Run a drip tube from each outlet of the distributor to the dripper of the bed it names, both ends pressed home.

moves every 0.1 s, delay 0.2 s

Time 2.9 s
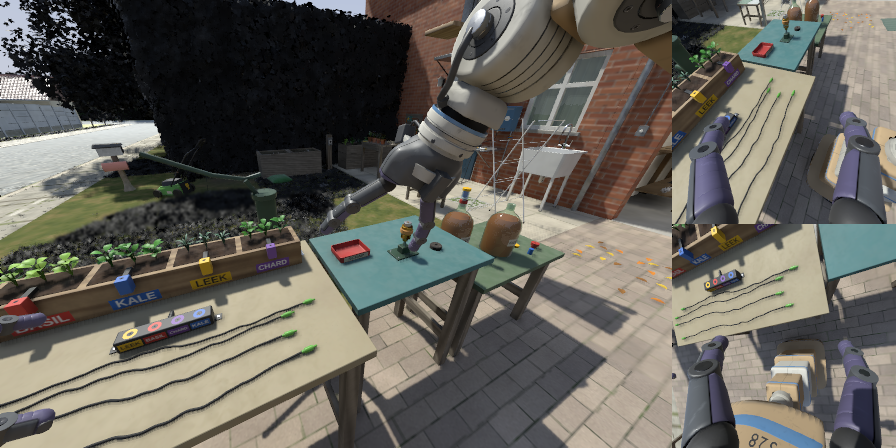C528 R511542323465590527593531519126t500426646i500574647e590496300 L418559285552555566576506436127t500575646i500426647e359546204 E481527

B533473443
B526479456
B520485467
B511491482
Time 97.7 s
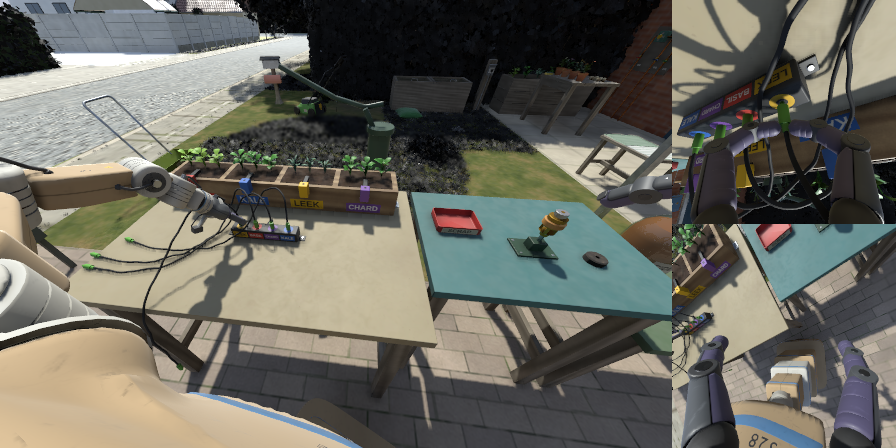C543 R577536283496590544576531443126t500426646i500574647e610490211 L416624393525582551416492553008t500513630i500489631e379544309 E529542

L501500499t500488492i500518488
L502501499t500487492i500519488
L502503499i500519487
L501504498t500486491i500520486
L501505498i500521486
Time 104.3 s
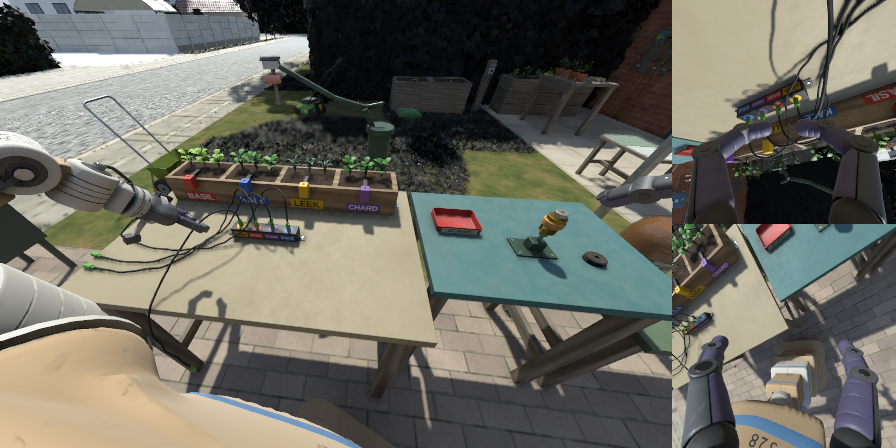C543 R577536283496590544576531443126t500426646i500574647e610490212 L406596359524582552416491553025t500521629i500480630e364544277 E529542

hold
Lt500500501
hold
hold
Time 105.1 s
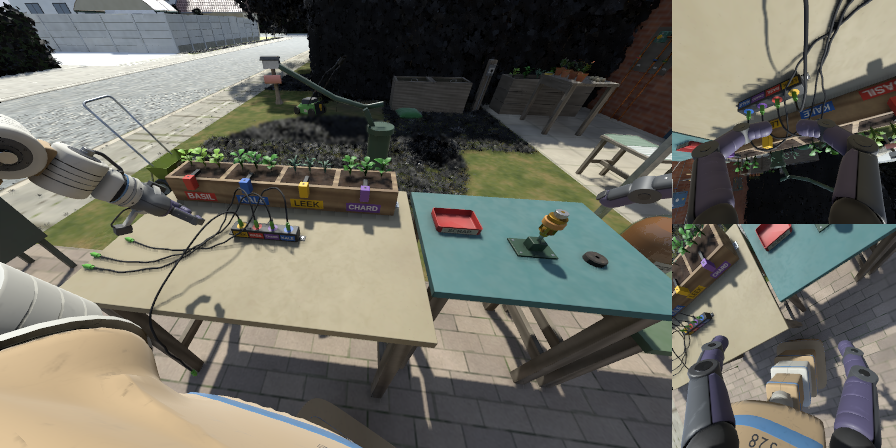C543 R577536283496590544576531443126t500426646i500574647e610490212 L406593360524582551416492553025t500521630i500480630e364543278 E529542

hold
B498502502
B496506504
B493511506
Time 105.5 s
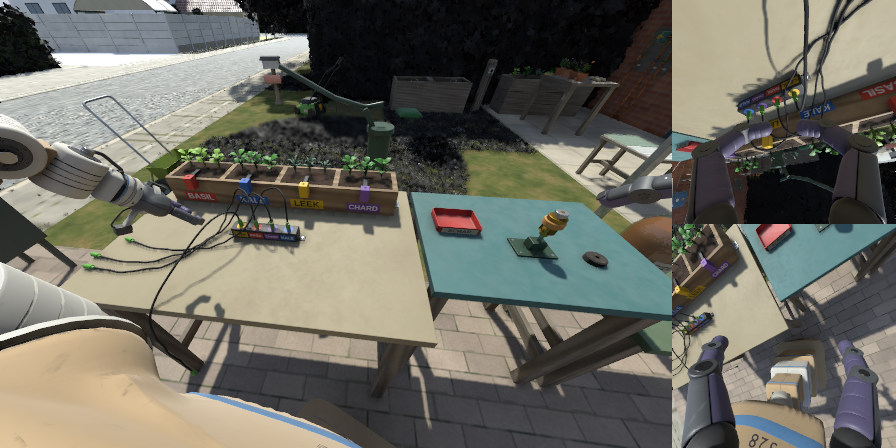C543 R577536283496590544576531443126t500426646i500574647e609490212 L406593360524583551416492553025t500521630i500480630e364543278 E529542

B490515509
B487519512
B485523515
B482528517
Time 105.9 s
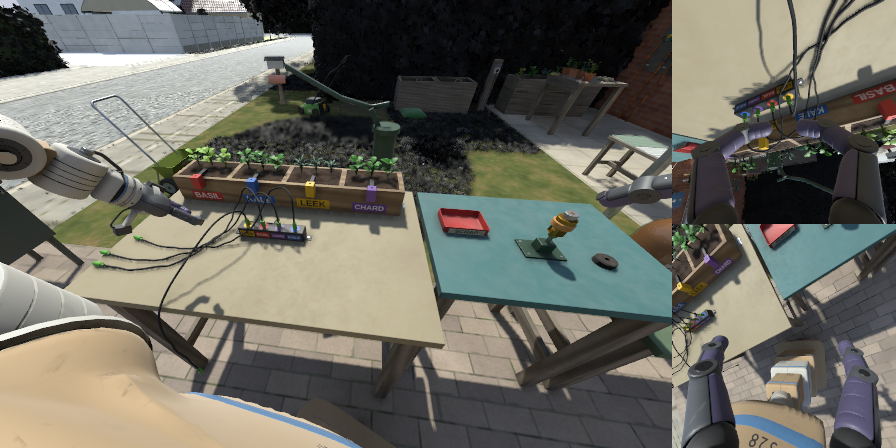C543 R576536283496590544576531444126t500426646i500574647e608490212 L406593360524583551416492553025t500521630i500480630e362543277 E529542

B480531519
B478534521
B475537523
B473540525
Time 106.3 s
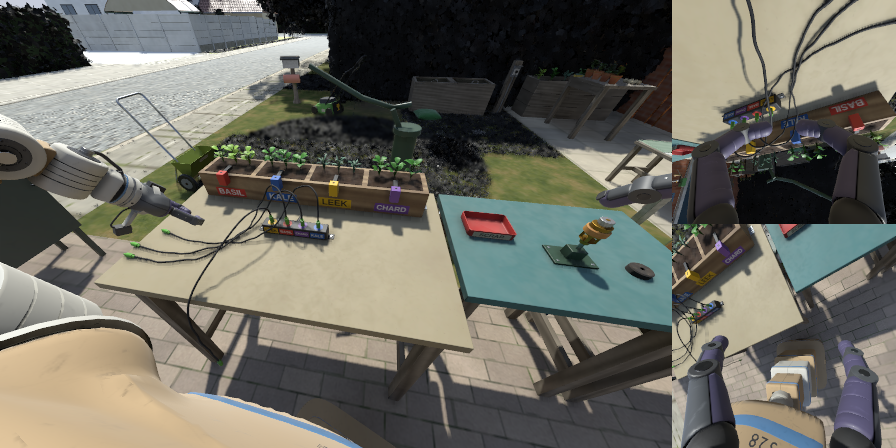C543 R576536283496590544576531443126t500426646i500574647e607490212 L406593360524582551416492553025t500521630i500480630e361543277 E529542

B472542527
B470545529
B468547530
B467549530
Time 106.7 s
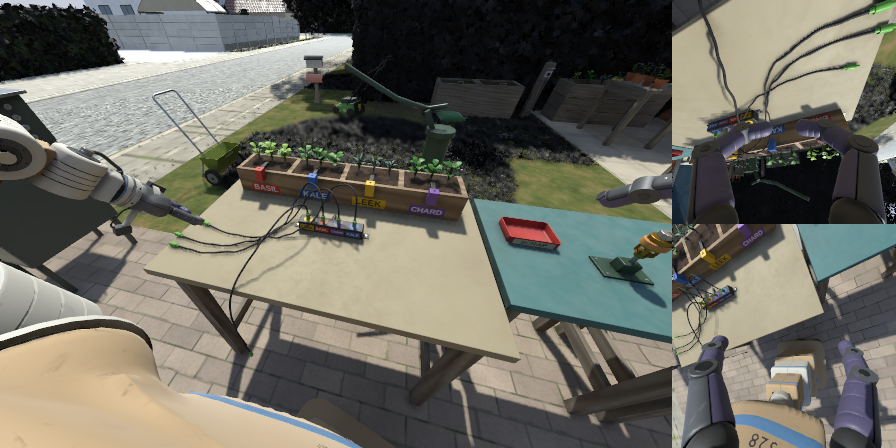C543 R576536283496590544576531443126t500426646i500574647e607490213 L406593360524582551416492553025t500521630i500480630e361543276 E529542

B466549531
B466550532
B465551532
B466551532
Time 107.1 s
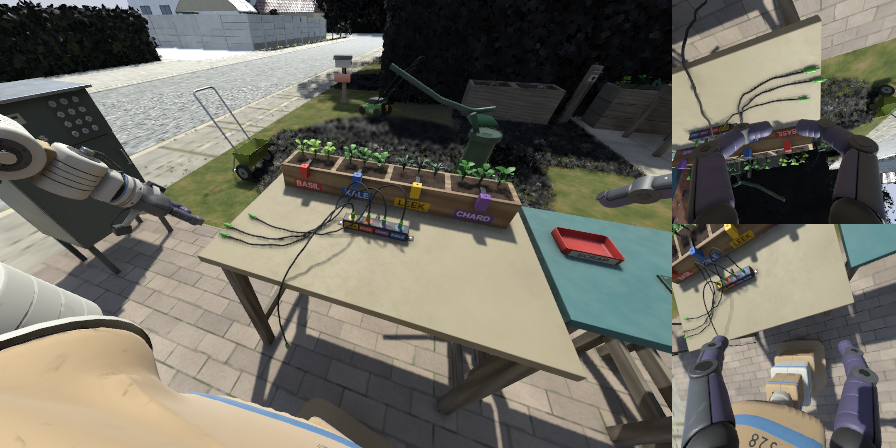C543 R576536283496590544577531443126t500426646i500574647e607490212 L406593360524583551416492553025t500521630i500480630e360543276 E529542

B464552533
B465551532
B466550531
B467548530
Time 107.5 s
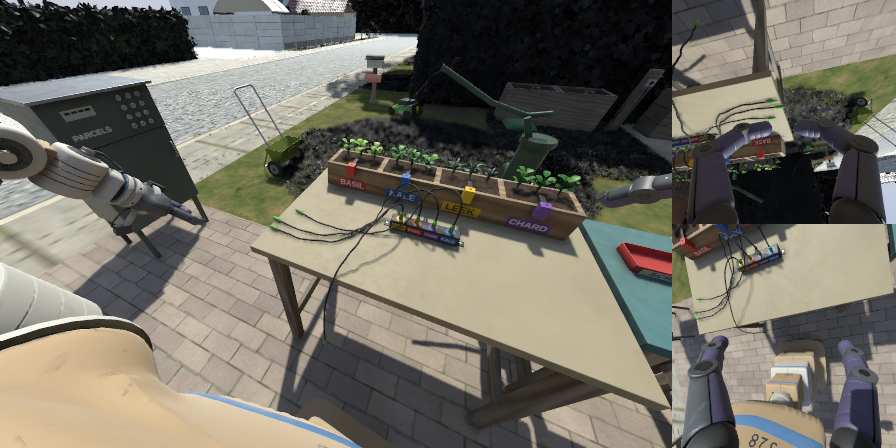C543 R576536283496590544576531443126t500426646i500574647e607490212 L406593360524583551416492553025t500521630i500480630e361543276 E529542

B468547530
B469545529
B471543527
B473540525
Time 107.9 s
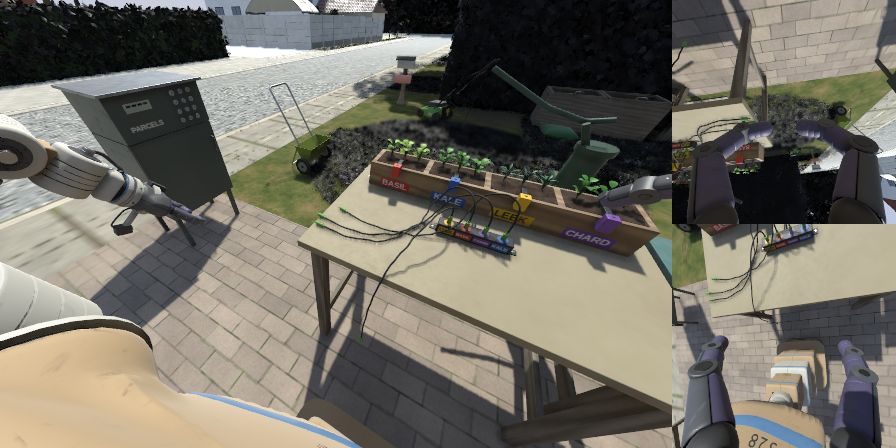C543 R577536283496590544576531443126t500426646i500574647e610490211 L406593360524582551416492553025t500521630i500480630e364543278 E529542

B476537523
B478533521
B479531520
B482527517
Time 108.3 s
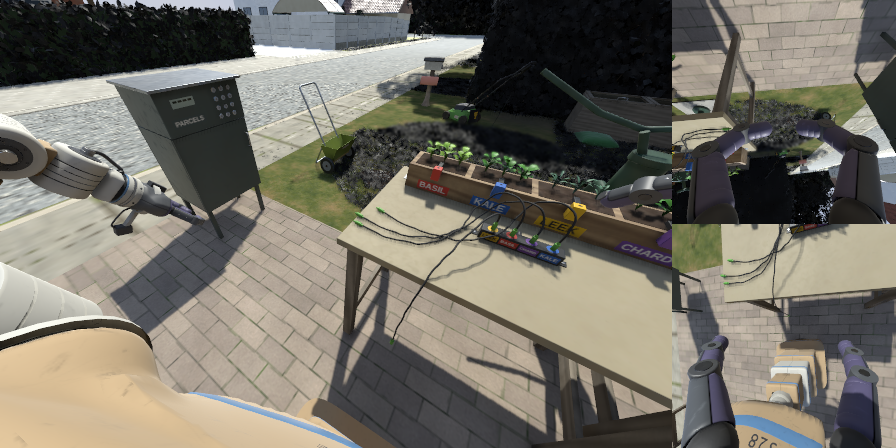C543 R577536283497590544576531443126t500426646i500574647e609490212 L407593360524582551416492553025t500521630i500480630e362543277 E529542

B485523514
B488519512
B490515509
B493511507
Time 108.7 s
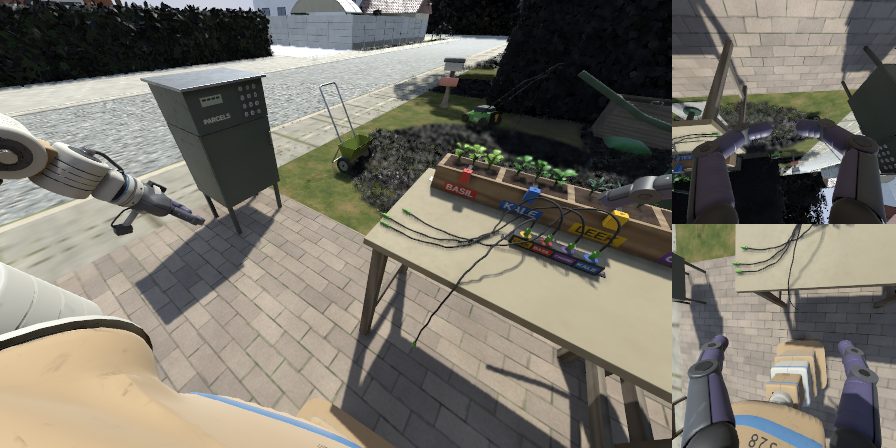C543 R577536283497590544577531443126t500426646i500574647e610490212 L407593360524582551416492553025t500521630i500480630e364543278 E529542

L501498498 B496507504
hold
hold
hold
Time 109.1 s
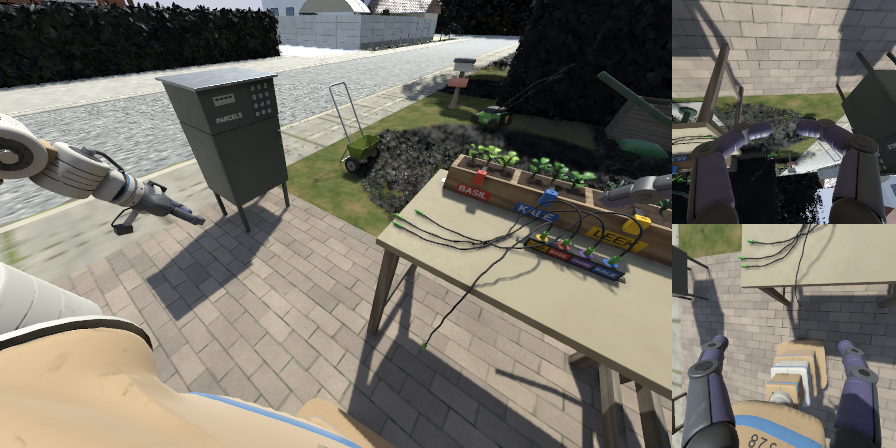C543 R577536283497590544576531443126t500426646i500574647e611490212 L407593360524582551416492553025t500521630i500480630e365543279 E529542

hold
hold
hold
R501503499e500503501 L501502499e500497500
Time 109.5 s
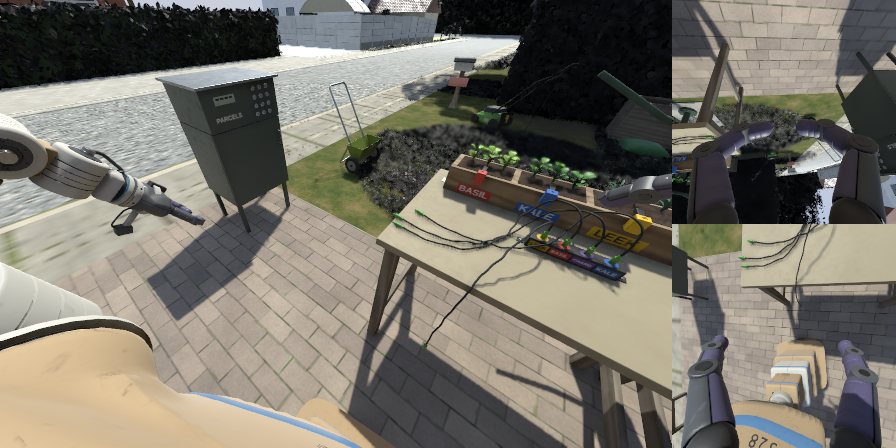C543 R577536283496590544576531443126t500426646i500574647e610490212 L406593360524582551416492553025t500521630i500480630e364543278 E529542

R501508499e500509501 L501507499e500497498
R501514498e500515501 L501513498e500501497
R501518498e500519501 L500517498e500506497
R501523498e502522501 L500522499e501508498
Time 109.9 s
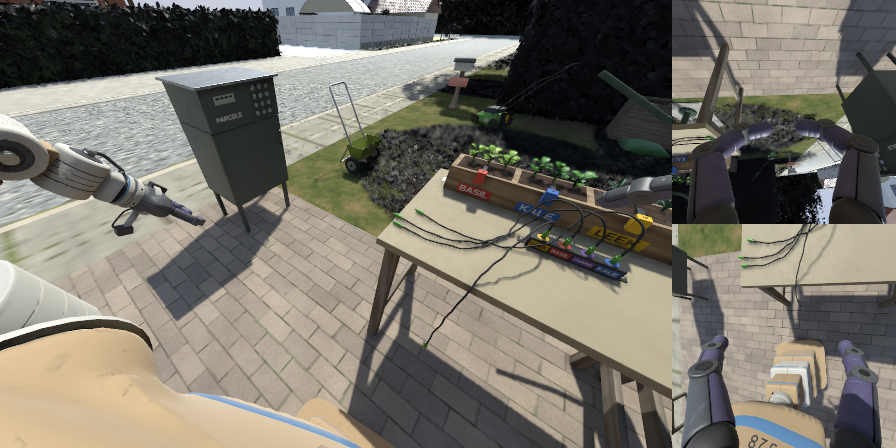C543 R577537283496590544576531443126t500426646i500574647e610491212 L406594360524583551416492553025t500521630i500480630e364541277 E529542

R500525499e503523502 L500524499e501509498
R500523499e502522502 L500523499e501511499
R500520498e501521502 L501519499e501512499
R501520498e501521502 L501519498e501514500
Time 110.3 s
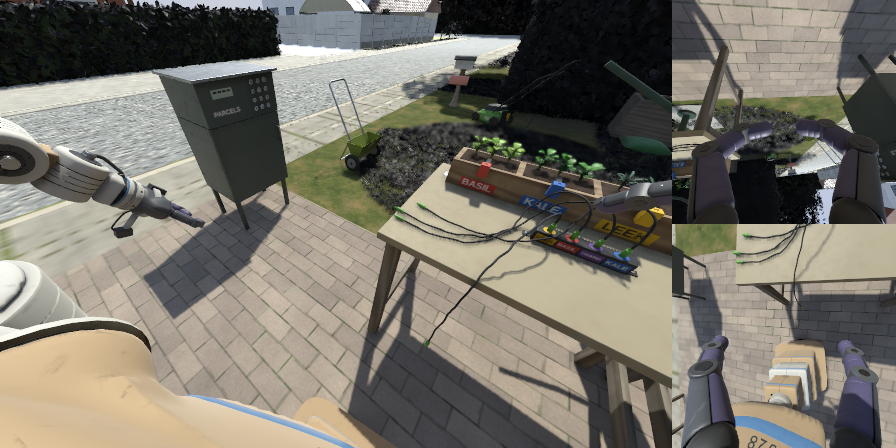C543 R576538282497590544576531443126t500426646i500574647e610492211 L406595359524583551416492553025t500521630i500480630e364536275 E529542

R501519498e500520501 L500517498500500500500e501513500
R500519499e500520502 L500519499e502514500
R500519499e500520502 L500519499e502515501
R500520499e501521502 L501520499e502515500
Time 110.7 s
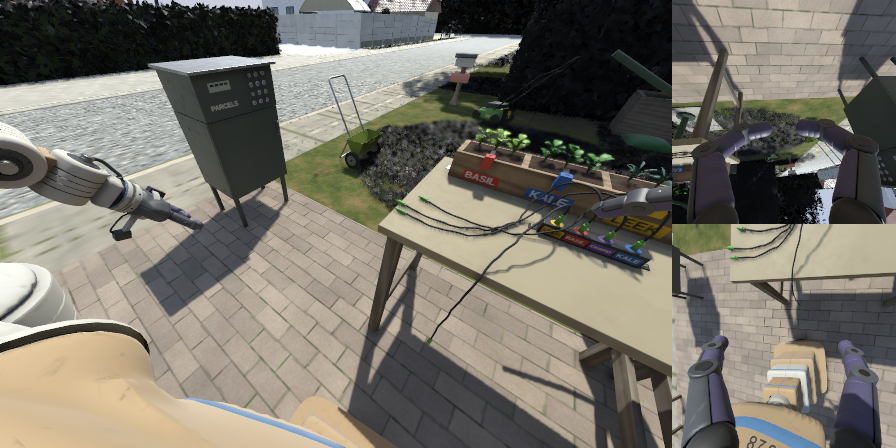C543 R576538281496590544576531443126t500426646i500574647e610491211 L405595358524583551416492553025t500521630i500480630e364532274 E529542

R500519498e500521501 L500518498e502514500
R501520498e500522502 L501519499e502515500
R501522498e501522502 L500521499e502516501
R500521498e501521502 L500520499e502516500
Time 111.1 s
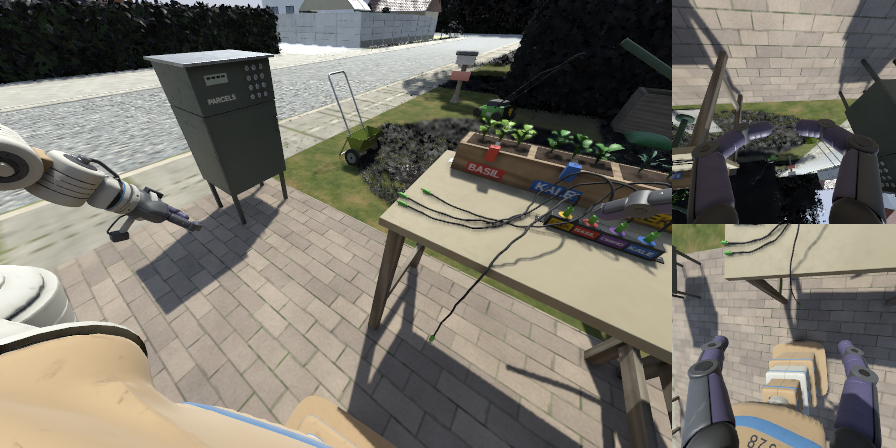C543 R575538280497590544576531443126t500426646i500574647e610492210 L405595357524583551416492553025t500521630i500480630e364530273 E529542

R500519499e500520502 L500518498e502514500
R500520499e501521502 L501519498e503514500
R501520498e501521502 L500520499e503514501
R501519498e501521502 L500518499e503514501
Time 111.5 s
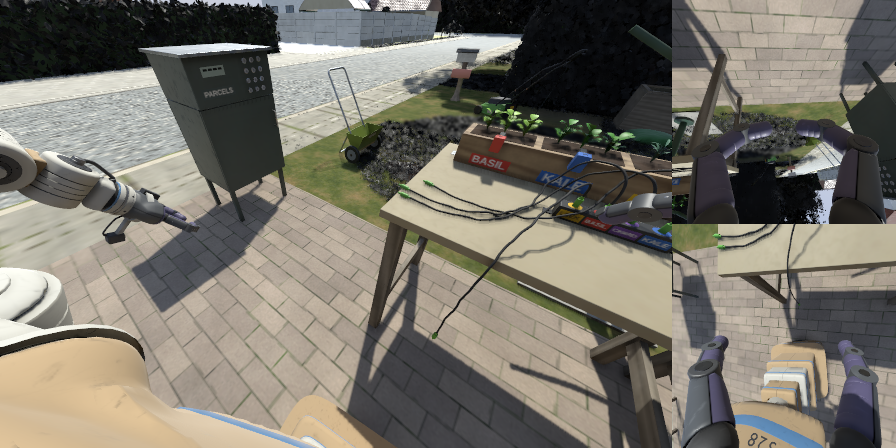C543 R574538279497590544577531443126t500426646i500574647e610491209 L404595355524583551416492553025t500521630i500480630e364526271 E529542

R500519498e501521502 L500518499e503513500
R500519498e500520502 L501518499e504513500
R500516498e499520501 L500516499e504512500
R500511498e498515501 L500510499e504508499
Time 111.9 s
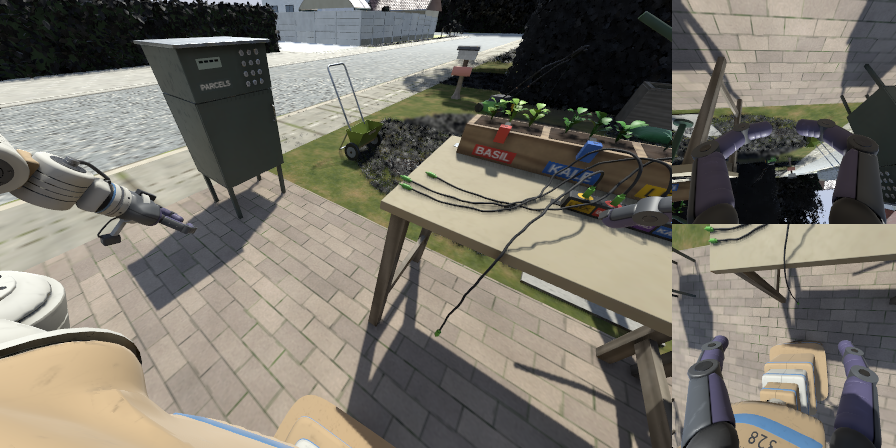C543 R573538277497590544576531443126t500426646i500574647e609491207 L403595354524583551416492553025t500521630i500480630e365522269 E529542

R500505498 L501504498e503502500
Le501499500
hold
hold
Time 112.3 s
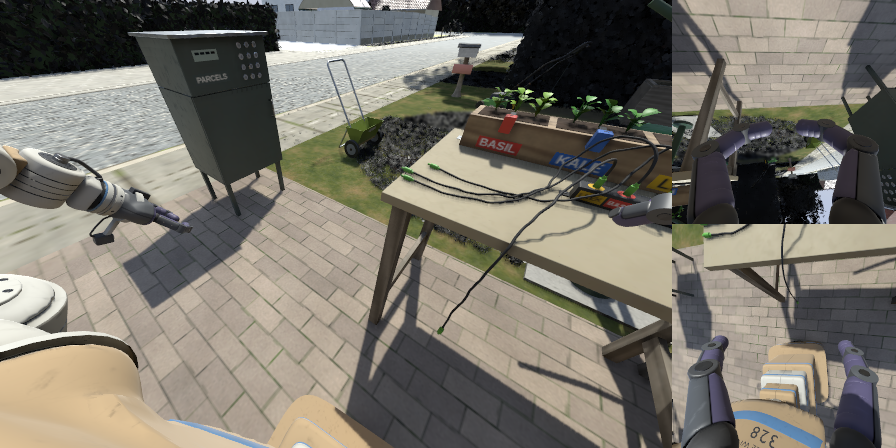C543 R573536276496590544577531444126t500426646i500574647e608489206 L403592353524583551416492553025t500521630i500480630e365519267 E529542

hold
hold
L500499499
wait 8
R500506501t500512500i500488500e501501500
R500516504500502501500e502502499
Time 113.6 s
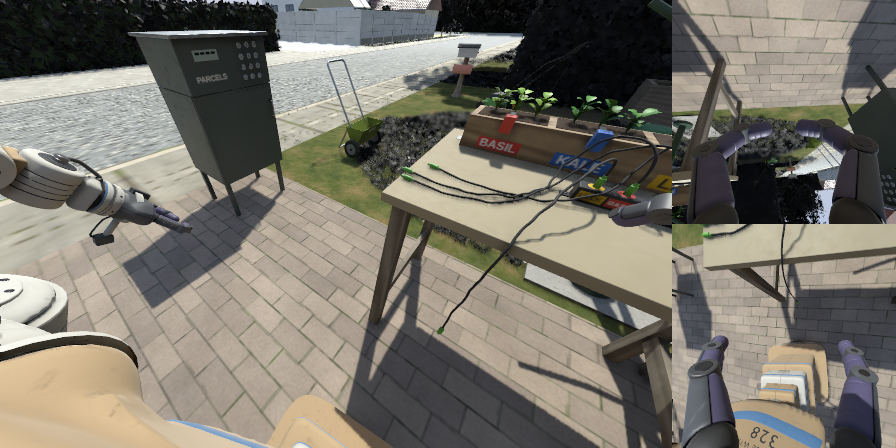C543 R573536276496590544576531443126t500426646i500574647e609490206 L403593353524583551416492553025t500521630i500480630e365519267 E529542

R500531510501509505500t500511499i500489499e505505501
R500543514501516509500t500507499i500490499e510512510
R500551517501523514500t500506500i500489500e513520520
R499555519502529517500t500506500i500488500
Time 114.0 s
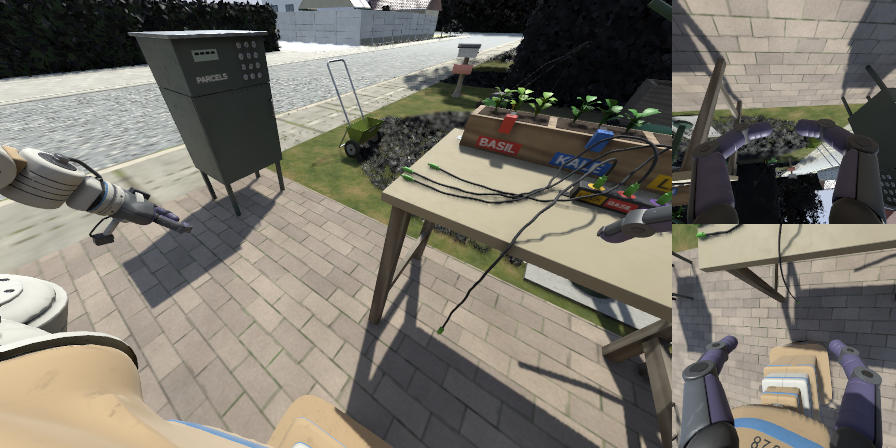C543 R573545279497589545570534437105t500439646i500560647e610492208 L403593353524583551416492553025t500521630i500480630e365519268 E529542

R499556520502532518500t500506500i500488499
R498555519502532518500t500507500i500488494
R499556518502532518500t500507500i500488489
R499556517503532518500t500508500i500487486
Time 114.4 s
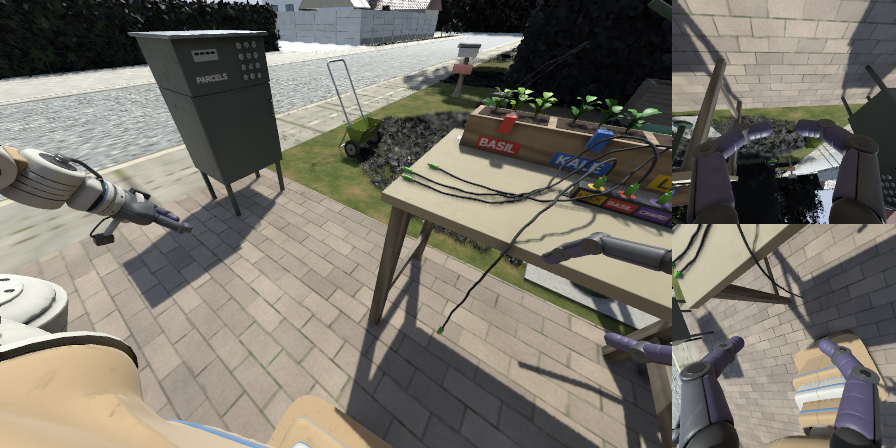C543 R572568288495588548531547417083t500447646i500546646e615503219 L403593353524583551416492553025t500521630i500480630e365519267 E529542

R500557516503532518500t500508496i500489489
R499557515502532518500t500509493i500489494
R500558514502533518500t500509490i500497498
R500557512502532517500t500512488i500496500
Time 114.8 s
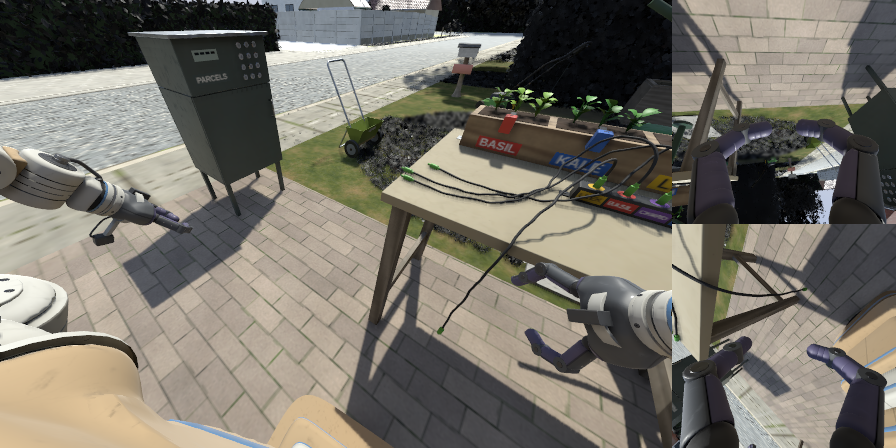C543 R571592295496585552479550416056t500457644i500530631e617519232 L403593353524583551416492553025t500521630i500480630e365519267 E529542

R500558512502532517500t500510491i500497500e498548519
R501559512502532517500t500508495e496548515
R502558511503532517500t500505498
R502558510503532518500t500499502i500496499
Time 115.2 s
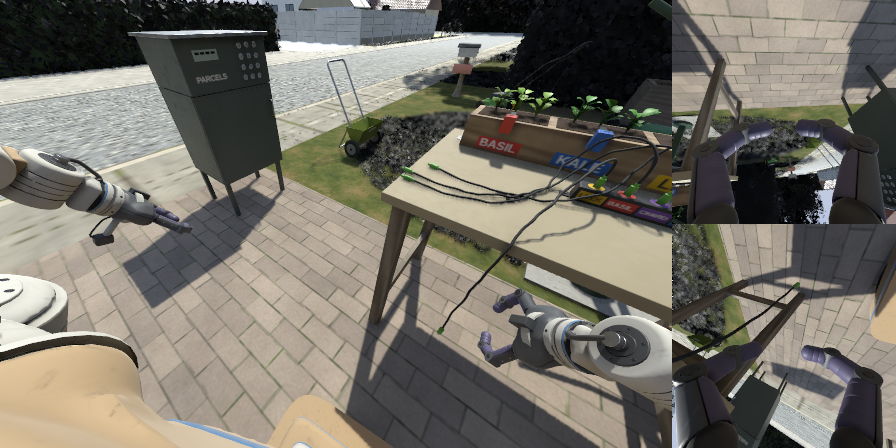C543 R571616301499584555433540438038t500470631i500525631e616538240 L403593352524583551416492553025t500521630i500480630e365519267 E529542

R502557510503532518500t500506499i500484493
R503559510502532518500t500503499i500501500
R504558509502532517500e485547498
R504557509502531517500t500499500e482544498
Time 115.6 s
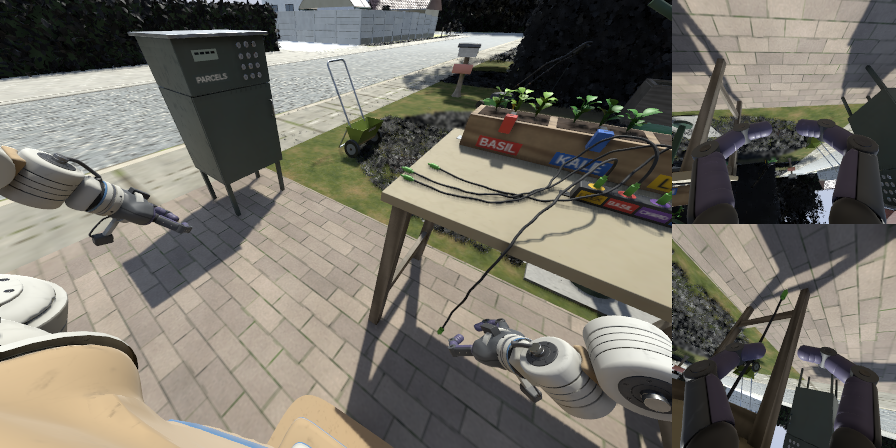C543 R572640306504583556405520477024t500475631i500516627e612559240 L403593352524583551416492553025t500521630i500480630e365519267 E529542

R505553510502526514500e480540498
R506549509502521512500e479536498
R506535507502513507500e482524499
R504522504e487514501
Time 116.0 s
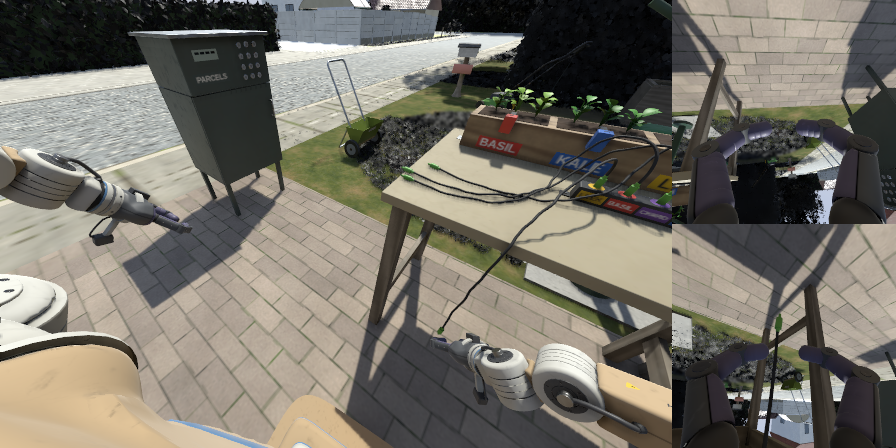C543 R574666311508583555402497520032t500475630i500524630e604576240 L403593352524583551416492553025t500521630i500480630e365519267 E529542

R502510502501501501500
hold
hold
hold
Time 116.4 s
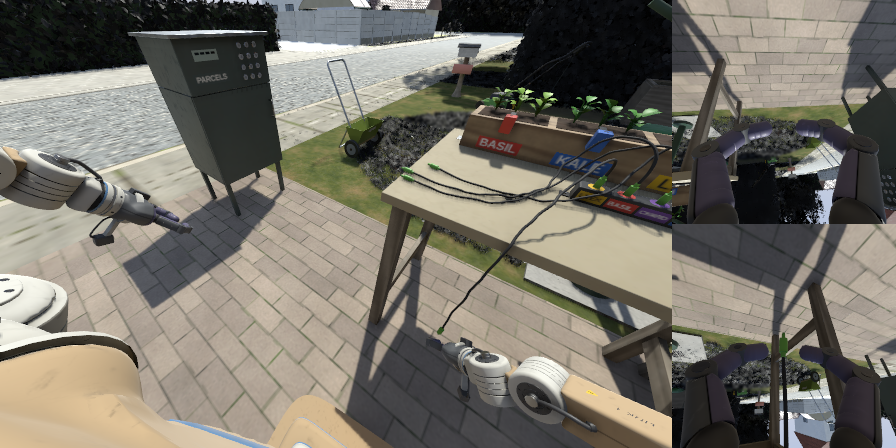C543 R575672312509583555403494524032t500475630i500524630e601579240 L403593352524583551416492553025t500521630i500480630e365519267 E529542

hold
hold
R500498499
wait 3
R501501503t500504499i500497499
R502504508500500499500t500510496i500487495
R502507513501501498500t500504499i500496499
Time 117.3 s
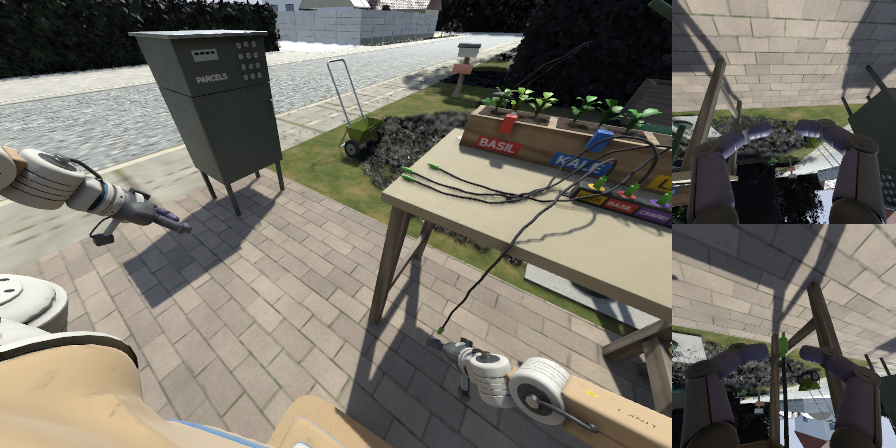C543 R575672313509583555403494524031t500476630i500524630e601579240 L403593352524583551416492553025t500521630i500480630e365519267 E529542

R502508517501501498500t500509496i500487494
R503507517501500498500t500498501i500499501
R503504515t500497502i500504503
R503502512
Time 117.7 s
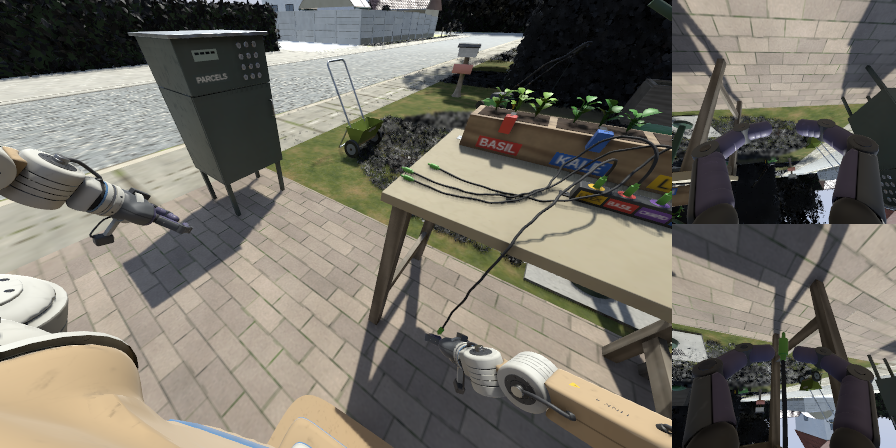C543 R576676319511582556403496525012t500485627i500513626e594582244 L403593352524583551416492553025t500521630i500480630e365519267 E529542

R503500510
R503500508t500499501
R502499506
R501499503
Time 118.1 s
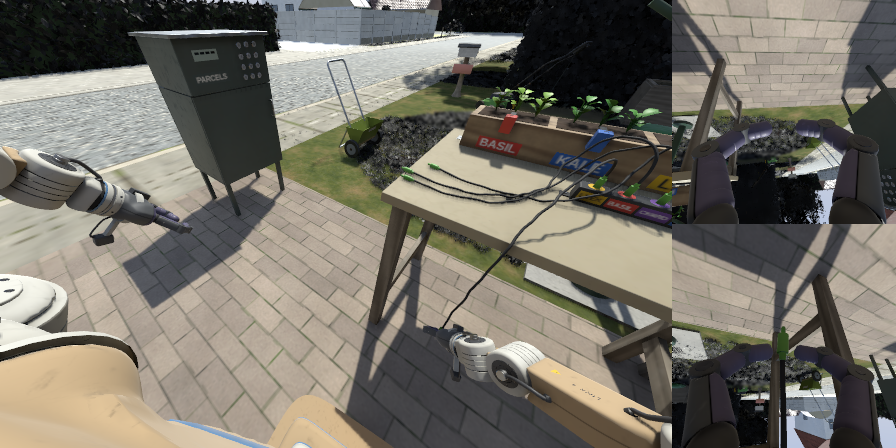C543 R577677324511582556403497525023t500480630i500519630e590583246 L403593352524583551416492553025t500521630i500480630e365519267 E529542

hold
hold
hold
R501499500t500506500i500495500
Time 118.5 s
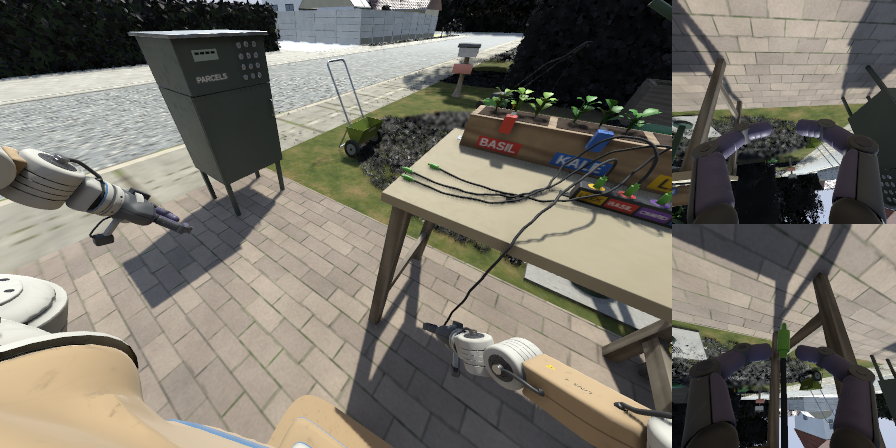C543 R578677325512582556403497525023t500479630i500519630e589583246 L403593352524583551416492553025t500521630i500480630e365519267 E529542

hold
R501499500t500505500i500495500
Rt500503500i500495500
Rt500502500i500495500
Rt500498500i500499500
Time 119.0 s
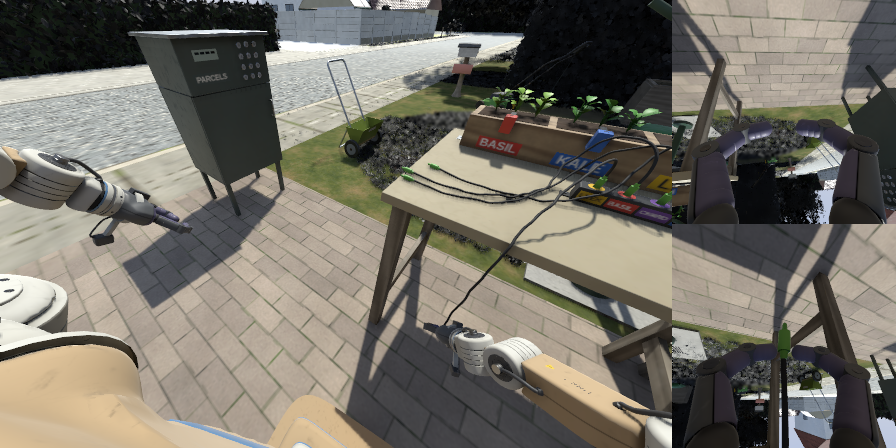C543 R578678326512582556403497525013t500485630i500515630e589583246 L403593352524583551416492553025t500521630i500480630e365519267 E529542

Rt500504496i500492495
R500498499t500510492i500484489
R500496498t500515490i500479485
R500493496t500513492
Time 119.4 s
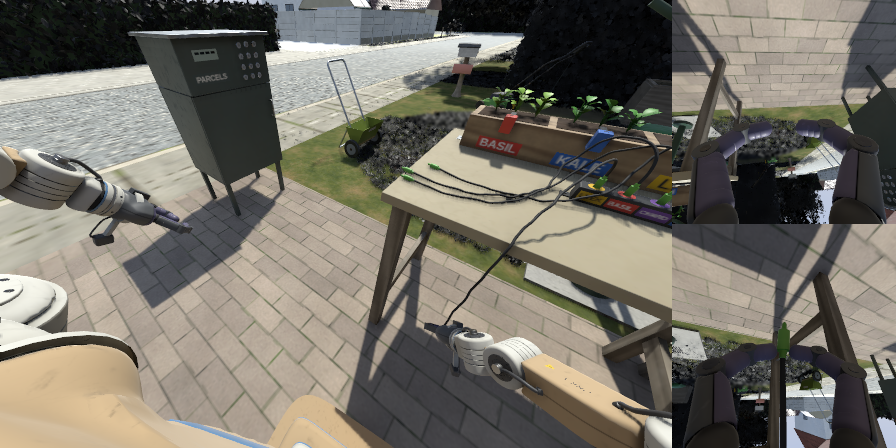C543 R578678326512582556403497525009t500486629i500512630e589583246 L403593352524583551416492553025t500521630i500480630e365519267 E529542

R499490494t500515492i500478486
R498488493
R498487493
R499487493i500477484
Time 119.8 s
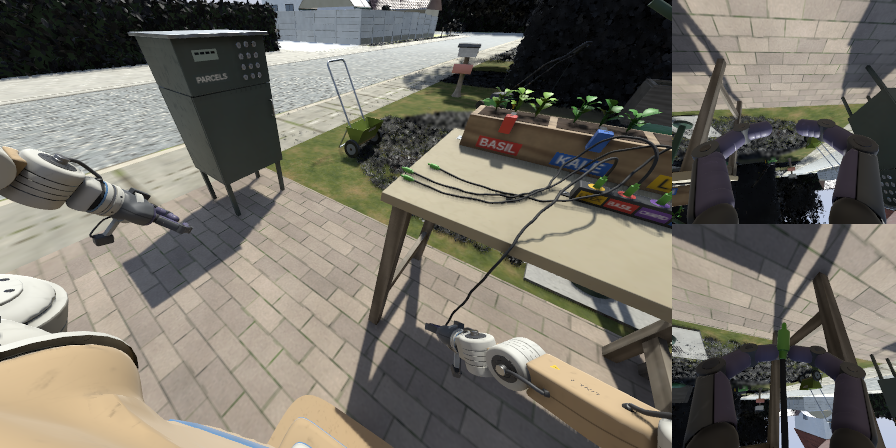C543 R578675324512582556403497525008t500487629i500512630e593581245 L403593352524583551416492553025t500521630i500480630e365519267 E529542

R499491495
hold
hold
R500498499
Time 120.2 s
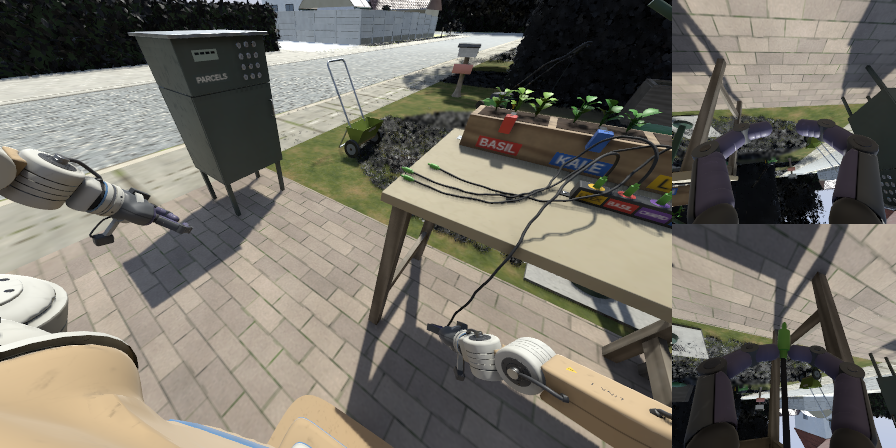C543 R577671322512582556403497525008t500487630i500512630e596580244 L403593352524583551416492553025t500521630i500480630e365519267 E529542

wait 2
L500498499
R501496499 L500495499e501495502
R501490500501500500500e499497496 L500490499501500500500e501488502
R501484500e498494493 L501484499e501482502
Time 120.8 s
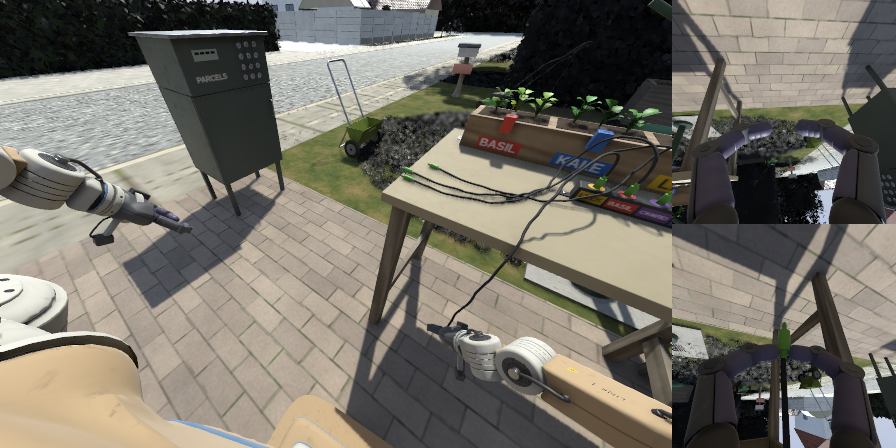C543 R577671322512582556403497525008t500487630i500512630e596579244 L403593352524583551416492553025t500521630i500480630e366518267 E529542

R500480499e496490492 L500480498e500478502
R500476499e497486493 L500475499e500476502
R500471499e499484493 L500471499e500474501
R500473499e498483494 L500473499e500476502
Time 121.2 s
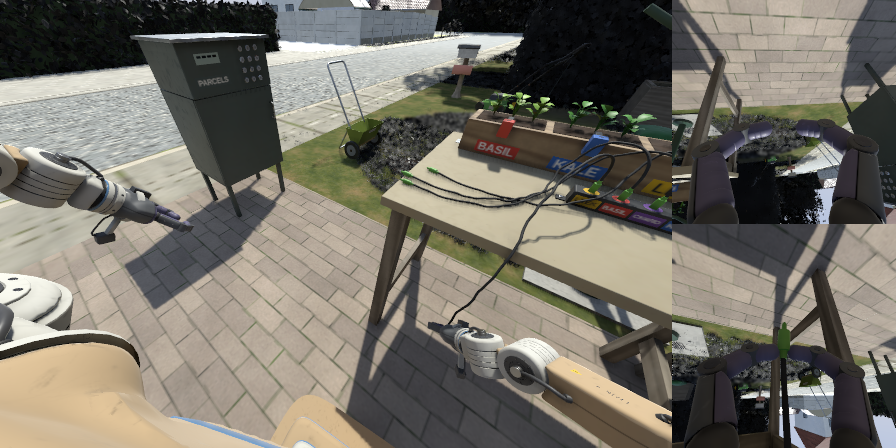C543 R578670324512582557403497525008t500487630i500512630e596581242 L403592354524582551416491553025t500521630i500480630e366515268 E529542

R501477499e496483496 L500477498e499478502
R500478499e495483497 L500478499e499479503
R500477499e495483497 L501477499e499479503
R500476499e495482497 L501476499e499478503
